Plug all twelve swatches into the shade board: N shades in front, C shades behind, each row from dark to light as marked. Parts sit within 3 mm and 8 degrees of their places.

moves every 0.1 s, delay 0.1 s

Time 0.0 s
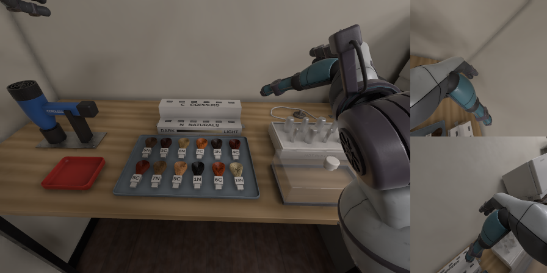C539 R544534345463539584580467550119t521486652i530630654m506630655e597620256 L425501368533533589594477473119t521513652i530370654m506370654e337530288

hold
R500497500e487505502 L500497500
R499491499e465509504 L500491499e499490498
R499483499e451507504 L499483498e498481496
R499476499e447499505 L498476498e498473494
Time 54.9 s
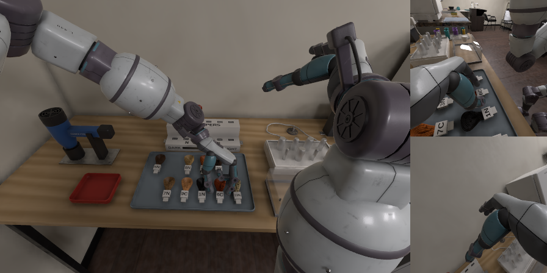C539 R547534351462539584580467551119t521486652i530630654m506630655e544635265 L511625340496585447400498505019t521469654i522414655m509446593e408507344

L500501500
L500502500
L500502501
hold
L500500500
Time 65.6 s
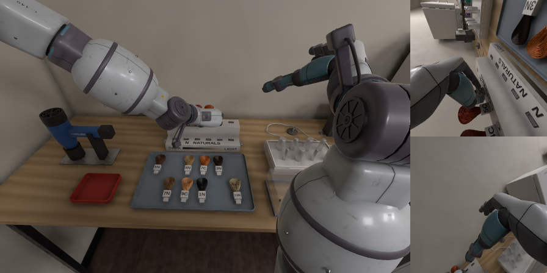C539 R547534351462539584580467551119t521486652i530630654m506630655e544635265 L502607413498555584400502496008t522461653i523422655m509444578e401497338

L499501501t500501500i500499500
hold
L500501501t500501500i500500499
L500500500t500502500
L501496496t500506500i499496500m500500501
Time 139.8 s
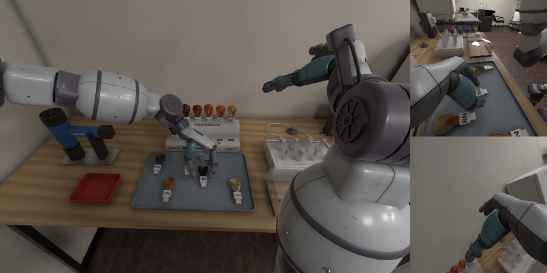C539 R547534351462539584580467551119t521486652i530630654m506630655e544635264 L496626355501585447400498495021t521471653i523413655m509446593e381533336

L500508500
L500506500
L500503500
hold
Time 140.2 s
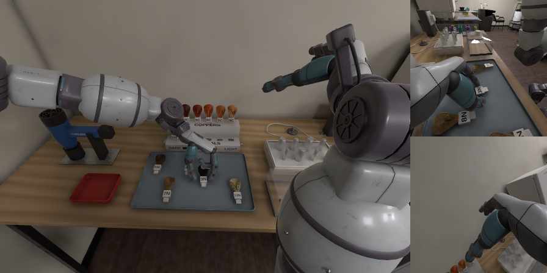C539 R547534351462539584580467551119t521486652i530630654m506630655e544635265 L497628355501585447400498495021t522471653i523414655m509446593e382535337

Li499499500
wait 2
Lt500496500i500503500
Lt500495500i500504500
Lt499495500i500504500
Lt499495500i500505500
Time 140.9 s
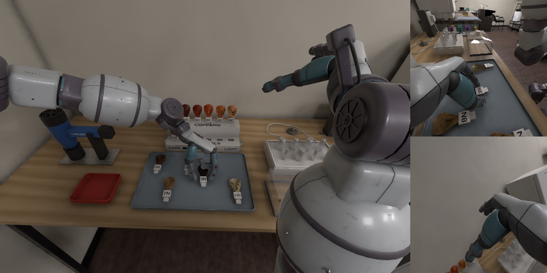C539 R547534351462539584580467551119t521486652i530630654m506630655e544635265 L497628355501585447400499495018t522468653i523415655m509446593e382535337

L499503499t499495500i500505500
Lt499495500i500505500
Lt499494500i501506500
Lt499494500i501506500
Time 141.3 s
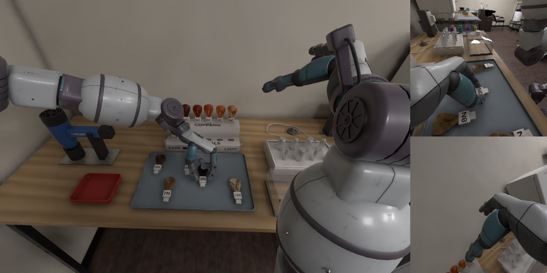C539 R547534351462539584580467551119t521486652i530630654m506630655e544635265 L497628355501585447400499495011t523464654i523420655m509446593e382535337

Lt499497499i500502499
Lt499493498i501506498m500500498
Lt499488496i501511497m500501496
Lt500485495i502513496
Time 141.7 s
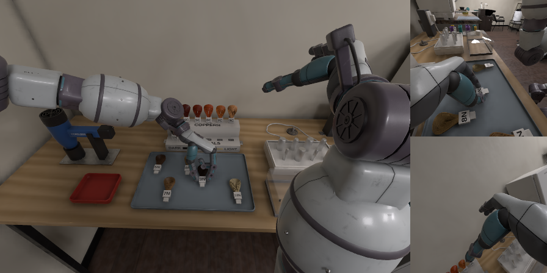C539 R547534351462539584580467551119t521486652i530630654m506630655e544635265 L497628355501585447400498495009t523463654i524422655m509446593e382534337

Lm500500496
Lt500486496i502513496m500500496
Lm500500496
Lm500500496
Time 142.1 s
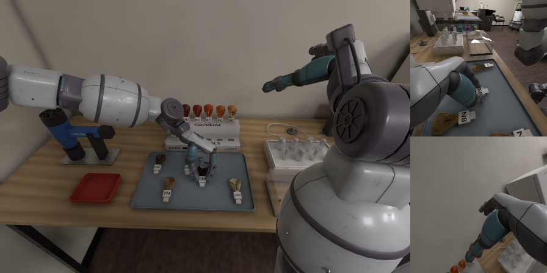C539 R547534351462539584580467551119t521486652i530630654m506630655e544635265 L497629355501585447400498495007t523462653i524423655m509446587e382535337

hold
Lm500500496
hold
Lm500499497
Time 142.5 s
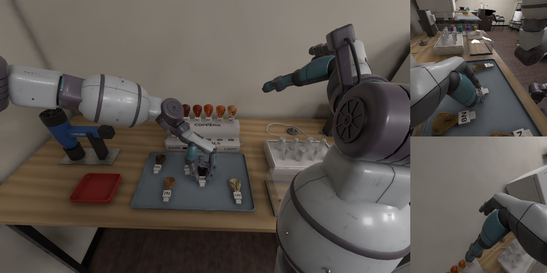C539 R547534351462539584580467551119t521486652i530630654m506630655e544635265 L497629355501585447400498495007t523462653i524423655m509446583e382535337

hold
hold
L499498500m500499498
L499493500
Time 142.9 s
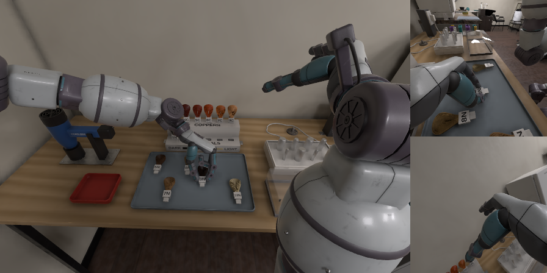C539 R547534351462539584580467551119t521486652i530630654m506630655e544635265 L497629355501585447400498495007t523462653i524423655m509445580e382535337

L500486499501500500500t501488497i502511497
L500481500505500500500t501492498i501507498
L497479504514500500500t501493499i501505499m500500501
L493478508523501500500
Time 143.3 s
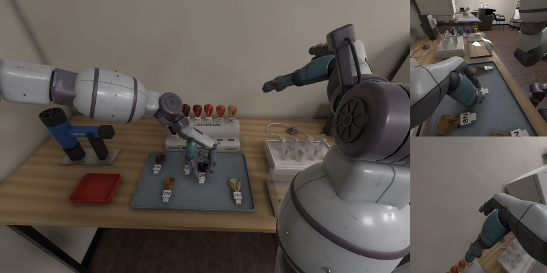C539 R547534351462539584580467551119t521486652i530630654m506630655e544635264 L496623355501587452400498495008t522462653i524423655m509444578e380532336

L488477516531501500500m500500502
L485478522535500500500t502492498i501508498m500500501
L484483525536500500500t502491498i501509498
L485488525534500500500t501489497i501511497m500500499
